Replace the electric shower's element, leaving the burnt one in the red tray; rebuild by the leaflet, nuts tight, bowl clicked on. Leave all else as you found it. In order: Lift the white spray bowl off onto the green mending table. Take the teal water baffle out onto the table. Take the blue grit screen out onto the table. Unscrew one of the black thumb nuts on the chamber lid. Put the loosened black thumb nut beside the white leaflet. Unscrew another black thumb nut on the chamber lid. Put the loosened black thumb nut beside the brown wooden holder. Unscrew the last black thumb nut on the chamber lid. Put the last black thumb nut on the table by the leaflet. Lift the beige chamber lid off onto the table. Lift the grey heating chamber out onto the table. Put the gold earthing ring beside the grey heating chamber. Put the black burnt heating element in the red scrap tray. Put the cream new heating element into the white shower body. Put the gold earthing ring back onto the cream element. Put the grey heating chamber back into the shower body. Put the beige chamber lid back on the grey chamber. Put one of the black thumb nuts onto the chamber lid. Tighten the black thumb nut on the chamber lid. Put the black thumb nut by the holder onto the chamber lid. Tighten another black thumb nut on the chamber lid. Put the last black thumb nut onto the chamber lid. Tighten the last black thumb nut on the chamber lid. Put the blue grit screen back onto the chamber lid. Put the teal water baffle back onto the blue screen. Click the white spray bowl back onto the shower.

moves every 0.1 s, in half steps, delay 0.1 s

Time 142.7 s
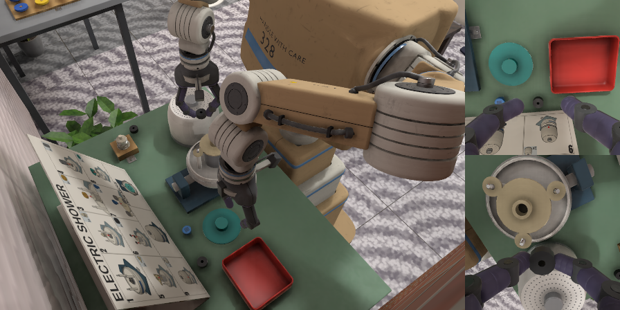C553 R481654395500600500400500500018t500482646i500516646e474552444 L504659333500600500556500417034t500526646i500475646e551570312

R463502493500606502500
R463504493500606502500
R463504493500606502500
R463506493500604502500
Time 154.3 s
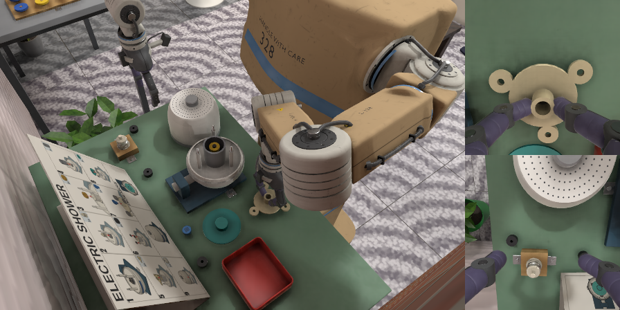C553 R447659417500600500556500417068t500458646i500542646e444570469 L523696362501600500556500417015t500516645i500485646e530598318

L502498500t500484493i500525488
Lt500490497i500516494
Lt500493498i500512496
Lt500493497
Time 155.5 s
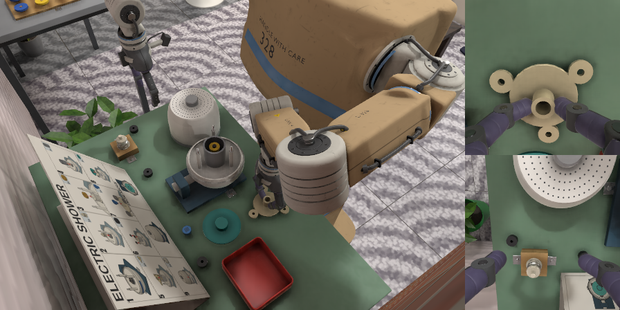C553 R447659417500600500556500417068t500458646i500542646e444570469 L523699362500600500556500417017t500518645i500484646e530601318

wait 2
Lt500490496i500515494
Lt500487495i500518492
L502500500t500490496i500515494
Lt500497499i500505499
Lt500501500i500499500
Lt500503500i500496500
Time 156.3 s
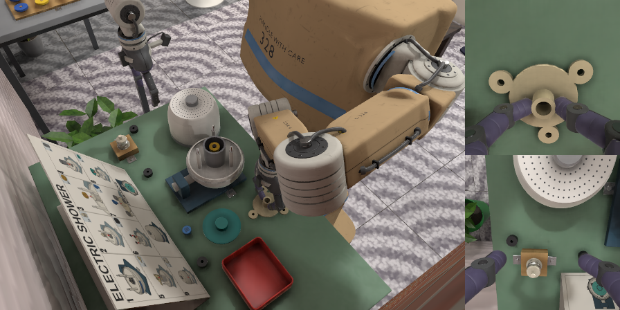C553 R447659417500600500556500417068t500458646i500542646e444570469 L523700362500600500556500417018t500518645i500484646e530602319

Lt500505500i500495500
Lt500507500i500492500
Lt500504501
Lt500502501
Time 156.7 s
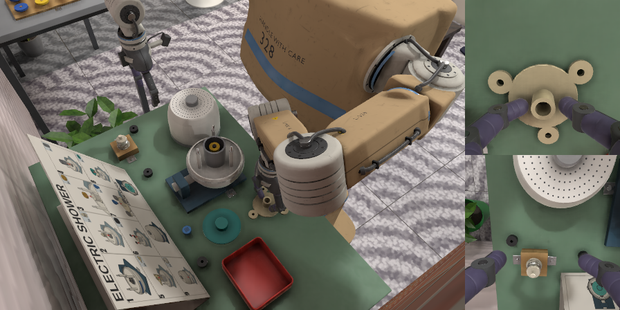C553 R447659417500600500556500417068t500458646i500542646e444570469 L523700362500600500556500417032t500525645i500477646e530602319

Li500498501
hold
hold
R513494492 L502480500
R527494481 L502460500
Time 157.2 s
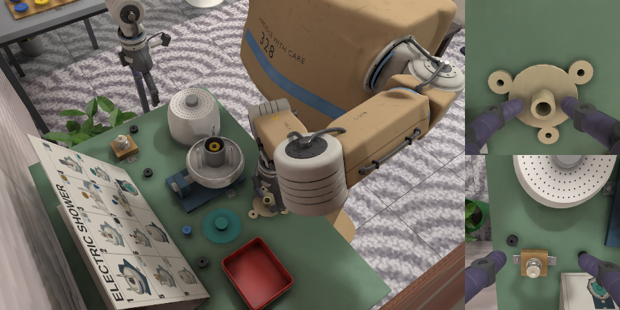C553 R447659417500600500556500417068t500457646i500542646e445570468 L523698362500600500556500417034t500525646i500474647e530600318

R546494470 L502438498
R562496457 L500416496
R573498447 L496404487e538418487
R582498440 L489400478e551416482
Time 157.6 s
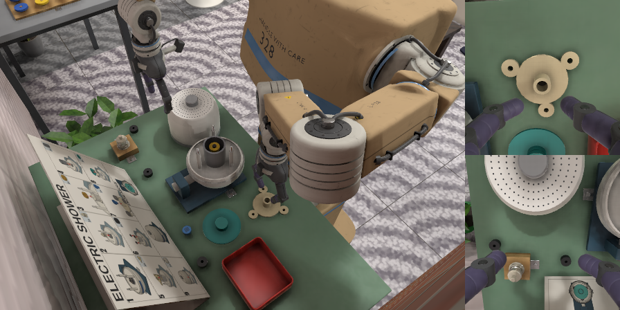C553 R459658408500600500556500417068t500457646i500542646e448569458 L522682361499600500556500417034t500525646i500474647e535586317

R587496436 L478402463e561428477
R584496438 L468412450e559446479
R584498440 L458428436
R582500442 L451446425e540472489
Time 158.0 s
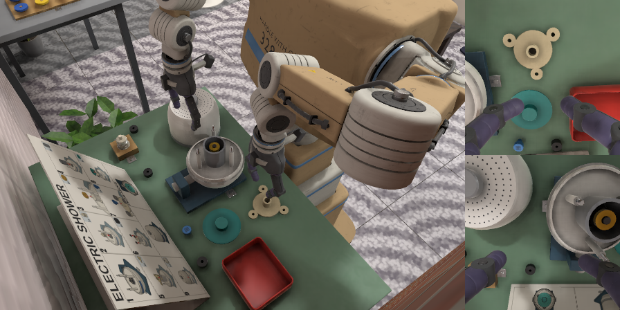C553 R477658394500600500556501417068t500457646i500542646e457569441 L515664350500600500556500417034t500525646i500474647e547574312

R573506447 L449468423e527476497
R562514455 L453482428e510488501
R537524476 L461490443
R513528494 L474494463
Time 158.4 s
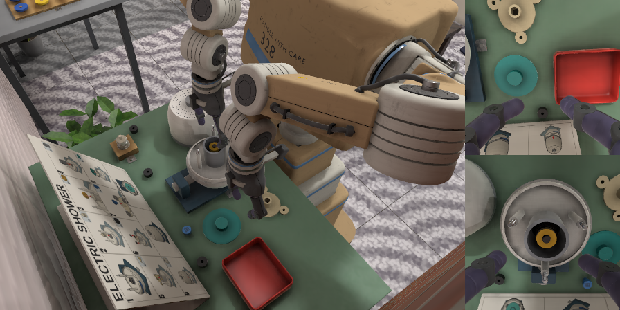C553 R490662384500600501556501417068t500457646i500542646e467572430 L506659335500600501556501417034t500525646i500474647e551571312

R502518502 L486498482
hold
R501498504
hold
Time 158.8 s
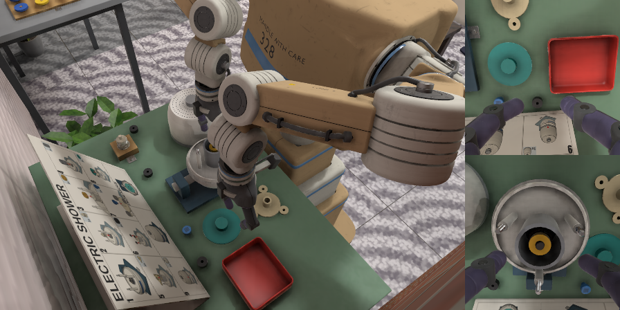C553 R490664384500600500556500417068t500457646i500542646e466574429 L504659332500600500556500417034t500525646i500474647e551571312

hold
hold
R500498504
R497498506 L499498506
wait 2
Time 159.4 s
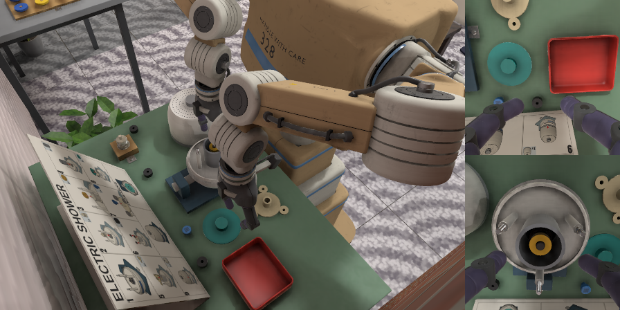C553 R490664385500600500556500417068t500457646i500542646e466574430 L504659333500600500556500417034t500525646i500474647e550571312

hold
R503514504 Lt500503500i500498500
R503530506
R501538504e497520490
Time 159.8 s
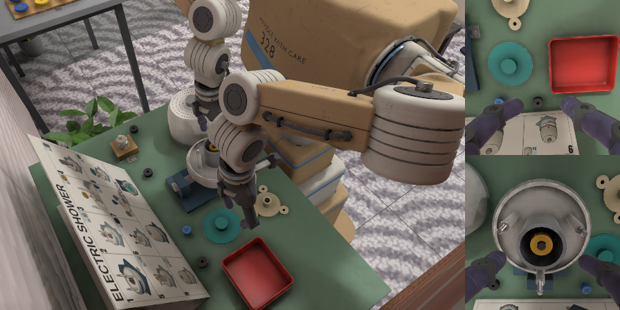C553 R490667385500600500556500417068t500457646i500542646e465576429 L504659333500600500556500417036t500527646i500474647e550571312

R500534504
R502520502
hold
hold
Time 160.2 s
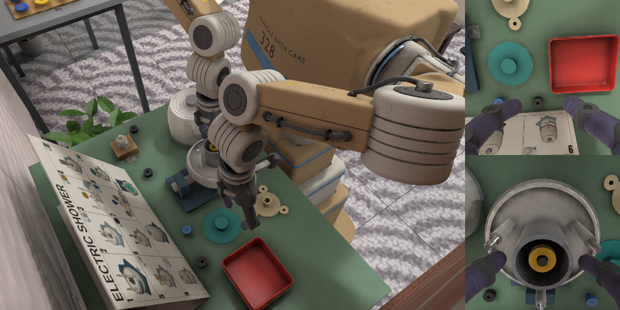C553 R490673385500600500556500417068t500457646i500542646e465579427 L504659333500600500556500417039t500528646i500473647e550571312

hold
Rt500511500i500488500
Rt500505500i500493500
Rt500503500i500497500
Rt500505500i500495500
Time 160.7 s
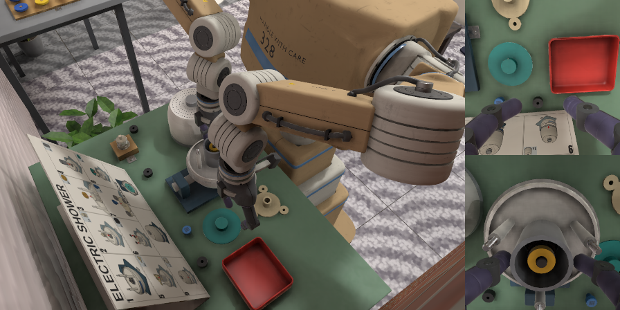C553 R490673385500600500556500417056t500463646i500535647e465579427 L504659333500600500556500417039t500528646i500473647e550571312

Rt500509498i500488498
Rt500516496i500477494
Rt500521494i500470491
hold
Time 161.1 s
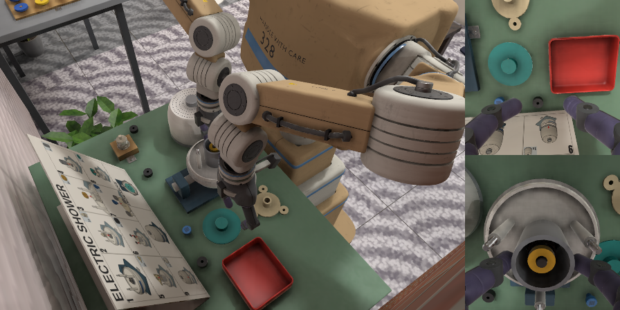C553 R490673385500600500556500417050t500467646i500533646e465579427 L504659333500600500556500417039t500528646i500473647e550571312

Rt500521495i500469491
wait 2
R500480504
R500458504
R501444504 L501496504
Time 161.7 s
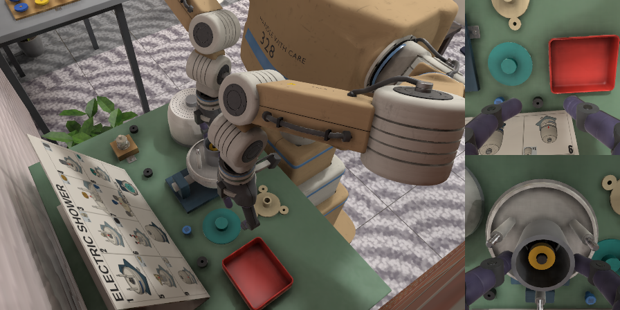C553 R490670385500600500556500417049t500467646i500533646e465578428 L504659332500600500556500417039t500528646i500473647e550571312

R502436502
R500432502
R500432502
R500432504
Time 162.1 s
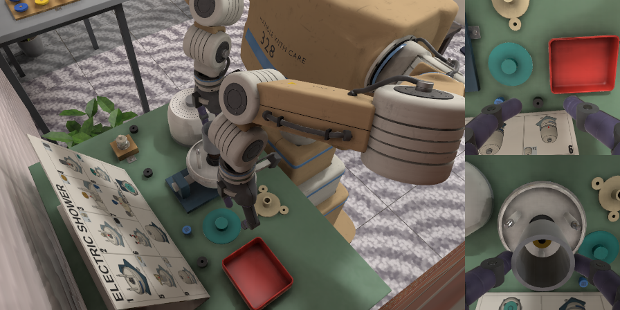C553 R490657385500600500556500417049t500467646i500533646e466570431 L504659333500600500556500417039t500528646i500473647e550571312

R493434507
R461456521e492472535
R429478533
R408496543
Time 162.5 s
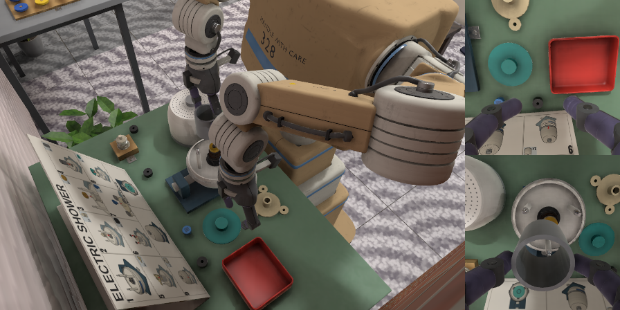C553 R484646387500600500556500417049t500467646i500533646e467563437 L504659333500600500556500417039t500528646i500473647e550571312

R401510546
R408528543
R417544538
R432566532
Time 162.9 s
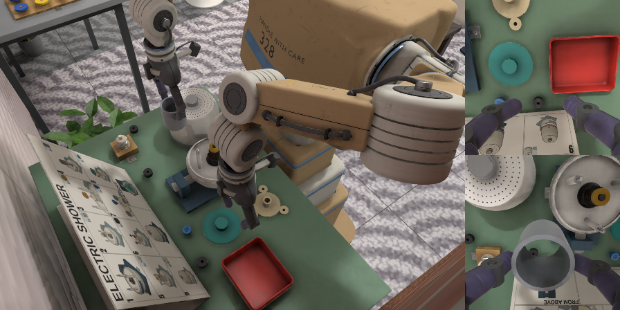C553 R462652397501600500556500417049t500467646i500533646e454566450 L504659333500600500556500417039t500528646i500473647e550571312

R448582526
R466596516e468556494
R481602510e476560485
R493596505e482560480
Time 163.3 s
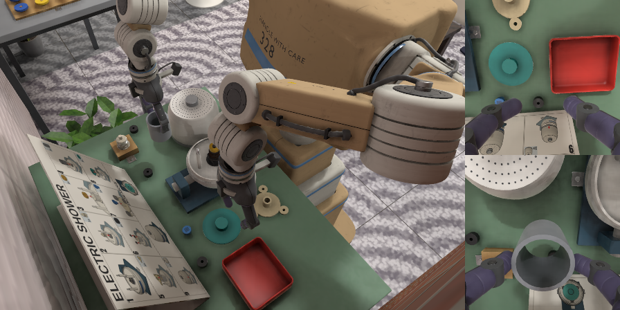C553 R453672401501600500556500417049t500467646i500533646e447578450 L503659333500600500556500417039t500528646i500473647e550571312

R500588502e486558480
R504570500
R504548500
R502524502
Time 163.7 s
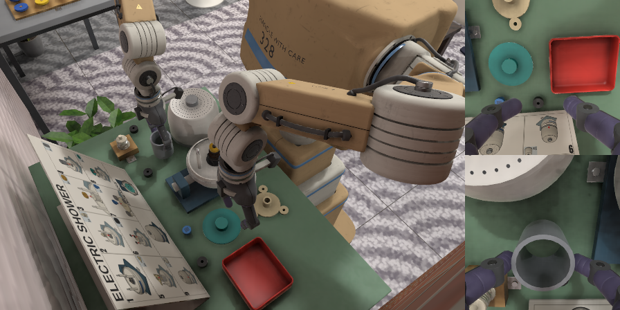C553 R453687401500600500556500417049t500467646i500533646e445587447 L503659333500600500556500417039t500528646i500473647e550571312

hold
hold
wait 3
R504496500
hold
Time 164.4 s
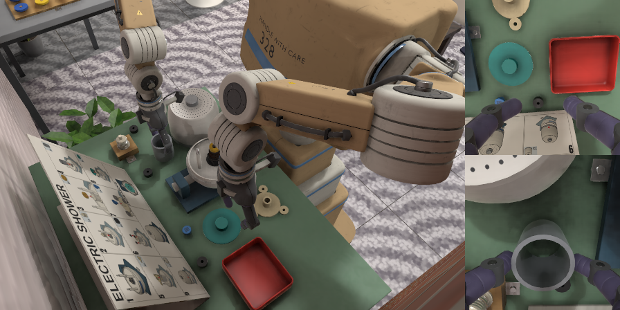C553 R453689401500600500556500417049t500467646i500533646e444589446 L504659333500600500556500417039t500528646i500473647e550571312

hold
hold
R500504500
R500510500
R502512502
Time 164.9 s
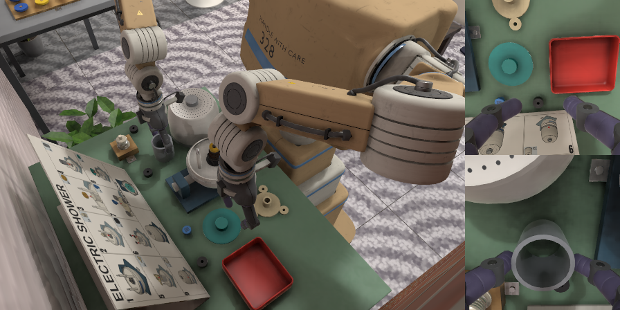C553 R453690400500600500556500417049t500467646i500533646e445590445 L504659333500600500556500417039t500528646i500473647e550571312

R502510502
hold
R502500502
hold
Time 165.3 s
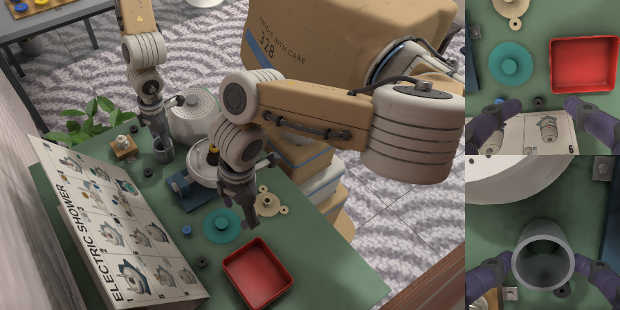C553 R453692400500600500556500417049t500467646i500533646e444591445 L504659333500600500556500417039t500528646i500473647e550571312

hold
Rt500515497i500476494
Rt500505499i500492499
Rt500499500i500501500
Rt500497500i500503500
Rt500496500i500505500
Rt500491500i500508500
Rt500493500
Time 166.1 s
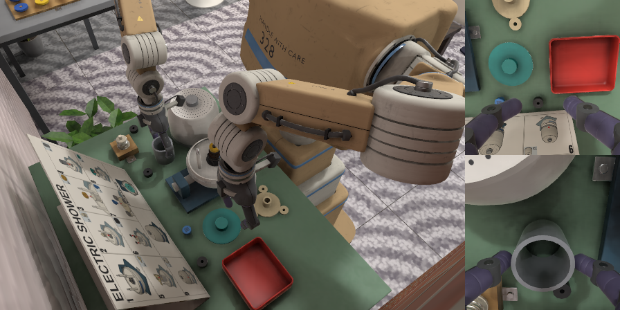C553 R453692401500600500556500417058t500463646i500537646e444591445 L504659333500600500556500417039t500528646i500473647e550571312

Rt500496500i500504500
Ri500501500
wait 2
R500478502t500502500i500497500
R500454502t500509499i500487499
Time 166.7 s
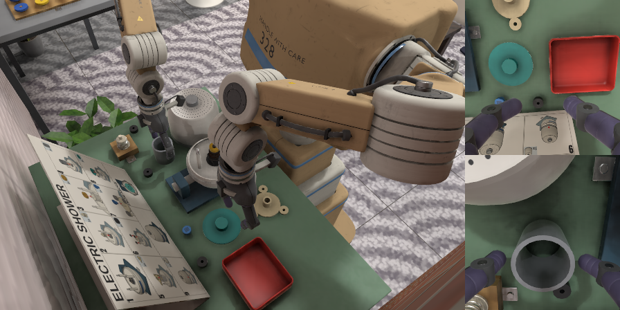C553 R453692401500600500556500417068t500457646i500542647e444590446 L504659333500600500556500417039t500528646i500473647e550571312

R502426502t500503500i500495500
R504408502t500512499i500484498e514438516
R515398496t500499500i500503500
R532396490
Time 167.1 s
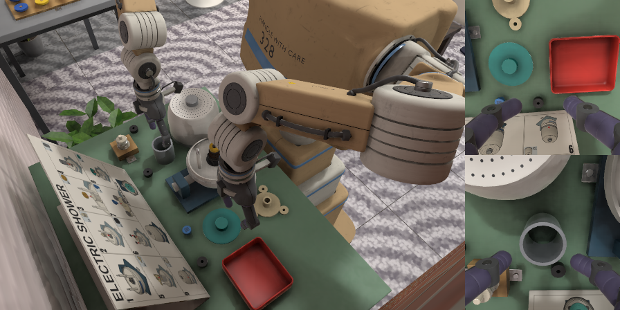C553 R453675400500600499556500417047t500467646i500530646e447578449 L504659333500600500556500417039t500528646i500473647e550571312

R559416479i500508501
R583438468
R600464460
R604484457
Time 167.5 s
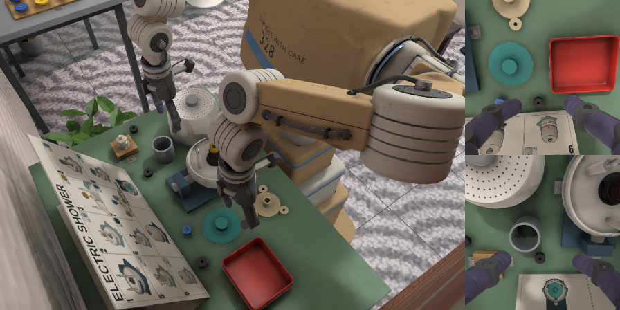C553 R464660396500600500556500417058t500462646i500537646e453571446 L503659333500600500556500417039t500528646i500473647e550571312

R602494458e554498440
R589500465e551500448
R561510477
R538518489
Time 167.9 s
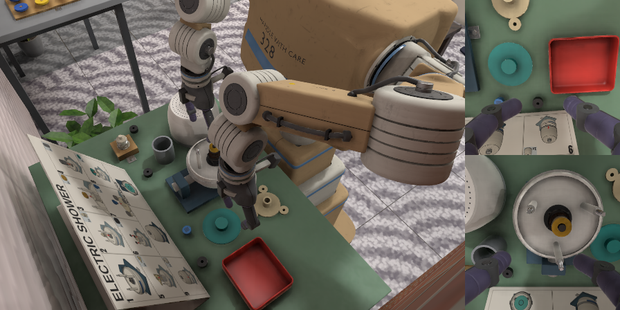C553 R487659386499600500556501417059t500462646i500537647e466570432 L504659333500600500556500417039t500528646i500473647e550571312

R514514498
hold
R502498502
hold
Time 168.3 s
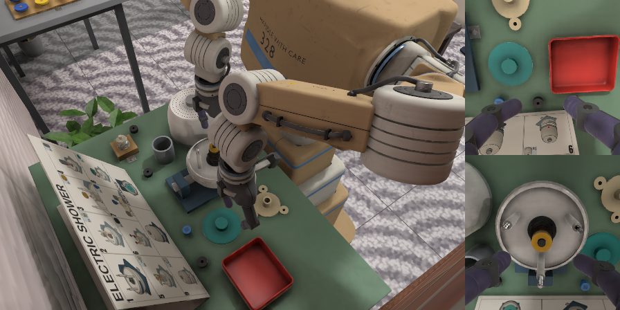C553 R490661385500600500556500417059t500462646i500537647e466572430 L504659333500600500556500417039t500528646i500473647e550571312

Rt500506500i500494500
Rt500502500i500497500
R500498504t500508499i500487498
Rt500504500i500495500
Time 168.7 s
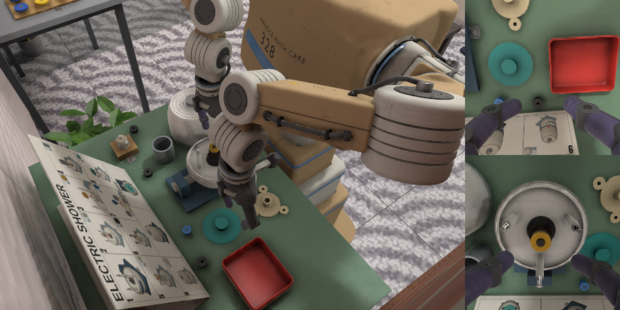C553 R490661385500600500556500417052t500465646i500534647e466572430 L504659333500600500556500417039t500528646i500473647e550571312

Rt500504500i500496500
Rt500503501i500499501
Rt500506499i500490498
Rt500502500i500499500
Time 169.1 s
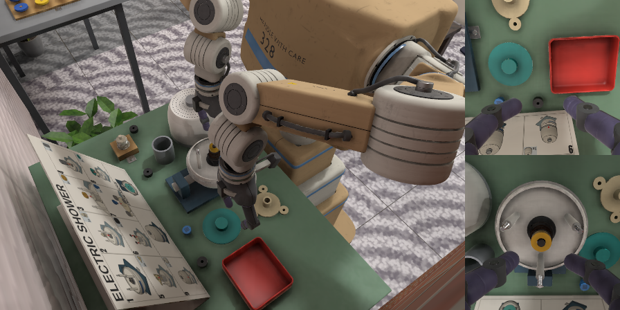C553 R490661385500600500556500417040t500471646i500528646e466572430 L504659333500600500556500417039t500528646i500473647e550571312

Rt500507499i500490498
Rt500499501i500504501
hold
hold
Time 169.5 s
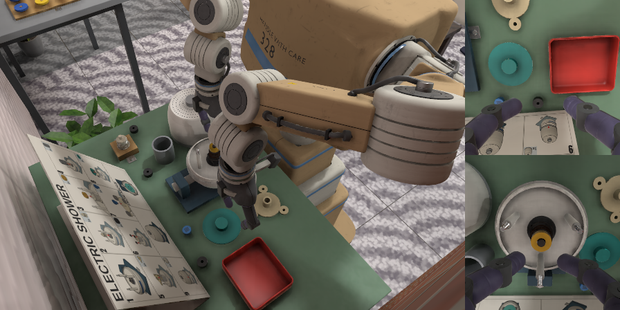C553 R490661385500600500556500417031t500475646i500523646e466572430 L504659333500600500556500417039t500528646i500473647e550571312

hold
hold
R500498504
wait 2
R501498504
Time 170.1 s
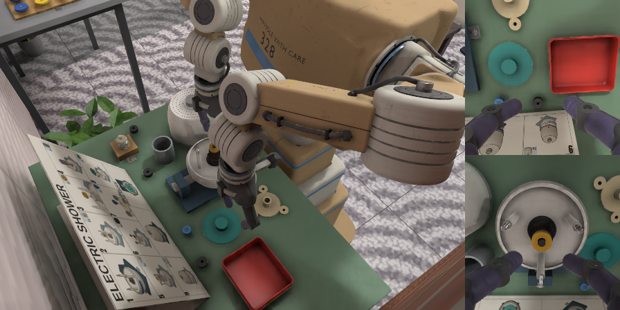C553 R490661385500600500556500417037t500473646i500527646e466572431 L504659333500600500556500417039t500528646i500473647e550571312

hold
R501500504
R501510504
R501522504
R500534502
R500540502
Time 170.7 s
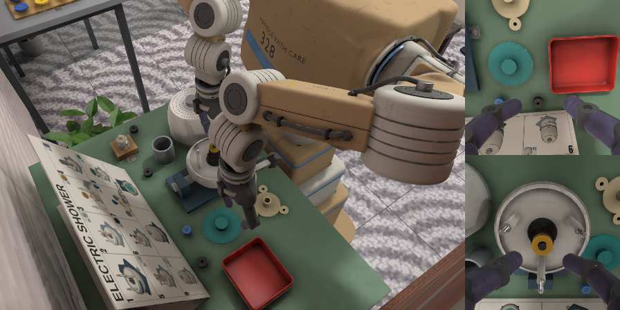C553 R490665385500600500556500417037t500473646i500527646e465575429 L504659333500600500556500417039t500528646i500473647e550571312

R500536504
R501528504
R501514504
hold
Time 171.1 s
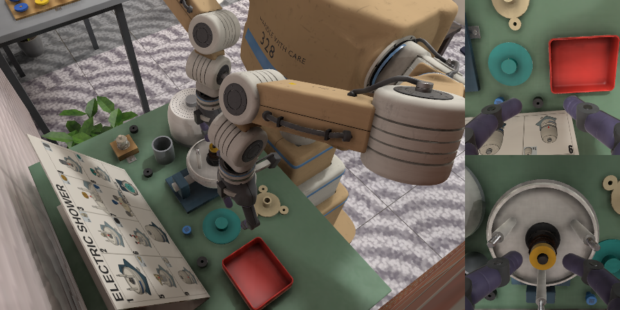C553 R490673385500600500556500417037t500473646i500527646e465579427 L504659333500600500556500417039t500528646i500473647e550571312

hold
R502498502t500505500i500495500
hold
Rt500505500
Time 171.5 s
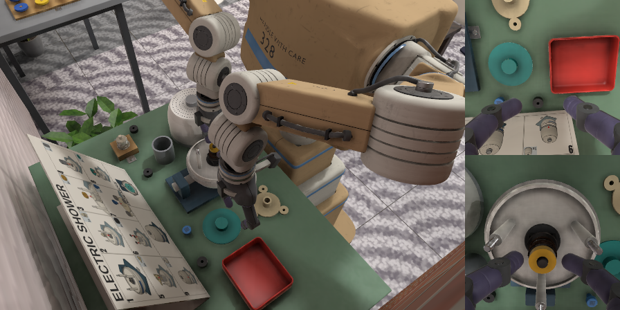C553 R490673385500600500556500417033t500475646i500525646e464579427 L504659333500600500556500417039t500528646i500473647e550571312

Rt500505500i500495500
Rt500505500i500496500
Rt500505500i500496500
Rt500501499i500498499
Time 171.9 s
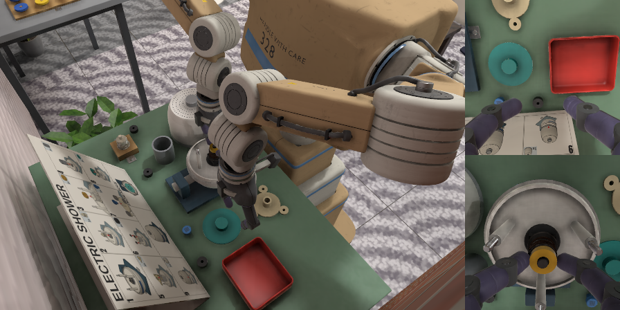C553 R490673385500600500556500417023t500481646i500521647e465579427 L504659333500600500556500417039t500528646i500473647e550571312

Rt500504498i500493497
Rt500505498i500491497
Ri500492498
hold
hold
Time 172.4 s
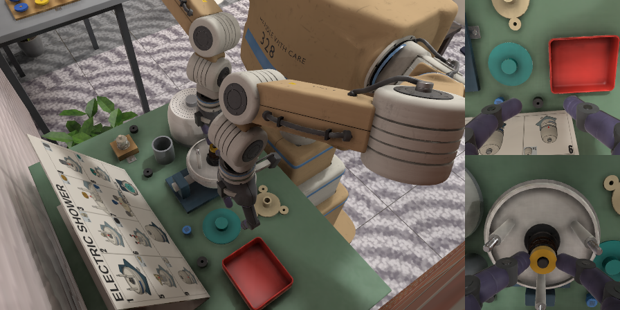C553 R490673385500600500556500417022t500481646i500519646e465579427 L504659333500600500556500417039t500528646i500473647e550571312

hold
hold
hold
R500480504
R500460504
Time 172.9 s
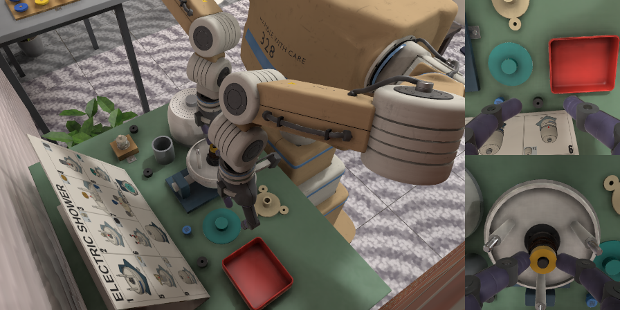C553 R490673385500600500556500417022t500481646i500519646e465579427 L504659333500600500556500417039t500528646i500473647e550571312

R500444502
R498436502
R486438502e505462523
R467448504e499468526
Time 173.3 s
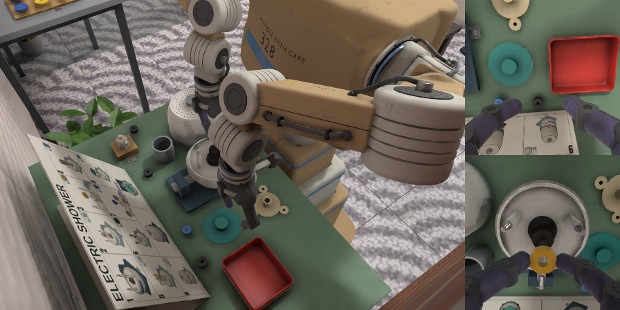C553 R489661385500600500556500417022t500481646i500519646e465573430 L504659333500600500556500417039t500528646i500473647e550571312

R435468504e482484528
R407494504e473500525
R393510505
R395518503
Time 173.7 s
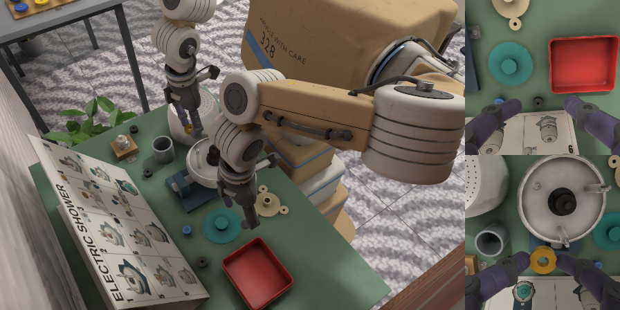C553 R471657385500600500556500417022t500481646i500519646e461570437 L503659333500600500556500417039t500528646i500473647e550571312

R397528503
R405542504
R417562504
R435576502
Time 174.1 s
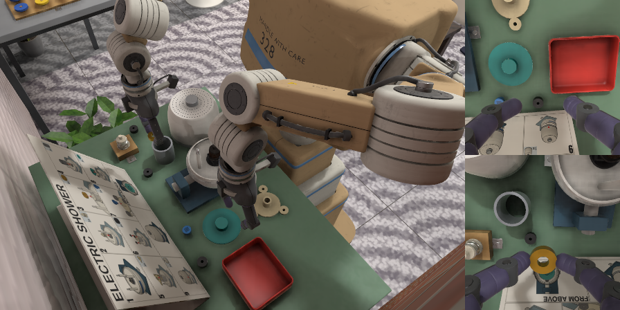C553 R452664386501600500556500417022t500481646i500519646e456574438 L504659333500600500556500417039t500528646i500473647e550571312

R458586501
R480586501
R496568503
R502546502e497530492
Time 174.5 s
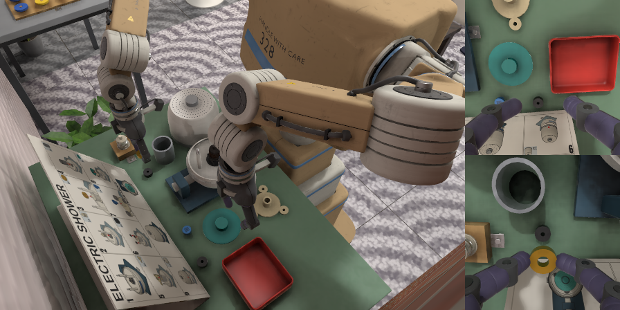C553 R443682386501600501556500417022t500481646i500519646e453587435 L503659333500600500556500417039t500528646i500473647e550571312

R504524502e501514494
hold
hold
hold
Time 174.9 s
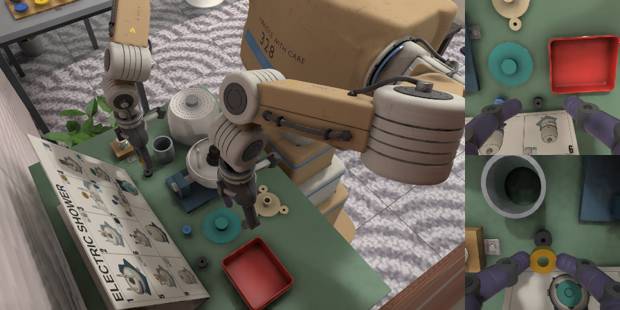C553 R444687386500600500556500417022t500481646i500519646e452590435 L504659333500600500556500417039t500528646i500473647e550571312

hold
R502514500
R500532500
R500542500
R500544500e499548490
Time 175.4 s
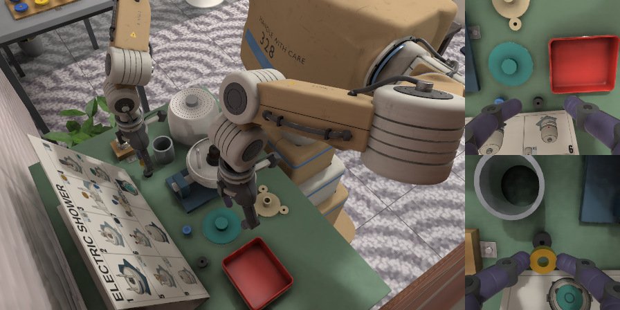C553 R443692385500600500556500417022t500481646i500519646e452595433 L504659333500600500556500417039t500528646i500473647e550571312

R502538502
R501524504
R501512504
hold
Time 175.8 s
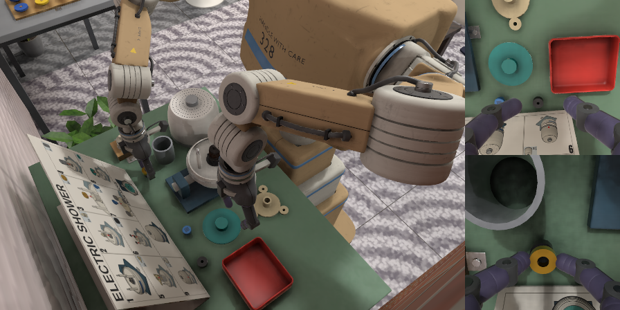C553 R443699385500600500556500417022t500481646i500519646e452601432 L504659333500600500556500417039t500528646i500473647e550571312

hold
hold
Rt500503499i500496499
Rt500501500i500499500
Rt500498500i500502500
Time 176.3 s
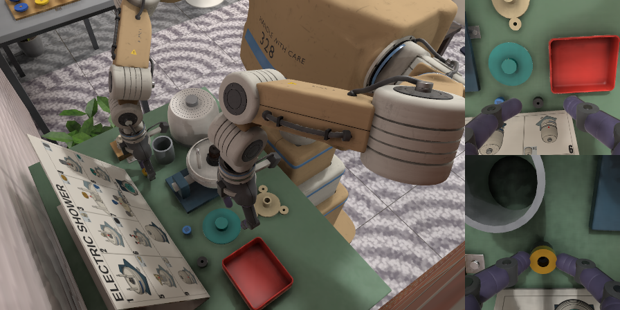C553 R443699385500600500556500417023t500481646i500520647e452601432 L504659333500600500556500417039t500528646i500473647e550571312

Rt500496500i500504500
Rt500492500i500507500
hold
Ri500503500
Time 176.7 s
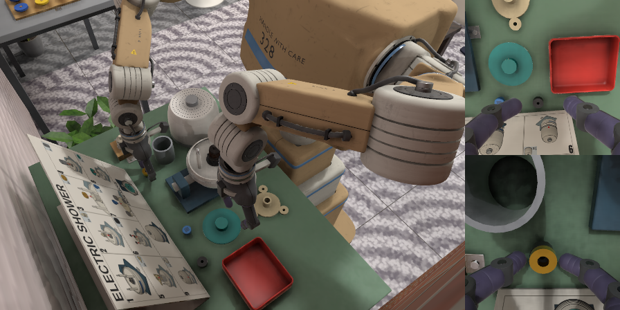C553 R443699385500600500556500417036t500474646i500526647e452601432 L504659333500600500556500417039t500528646i500473647e550571312

Rt500499500i500501500
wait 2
R502482502 L498494514500508502500
R502462502 L494490530497518506500
R501438504 L489490555495530509500
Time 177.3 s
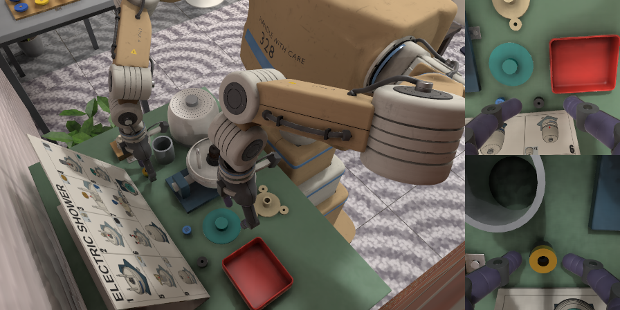C553 R443697385500600500556500417038t500472646i500527647e452598433 L503659334499600500553500415039t500528646i500473647e550570313

R503420508 L484494577494540513500
R504406517 L480496592494548517500
R503402525 L480498598496552520500e465488540
R503402541 L477498602498554520500e465490542
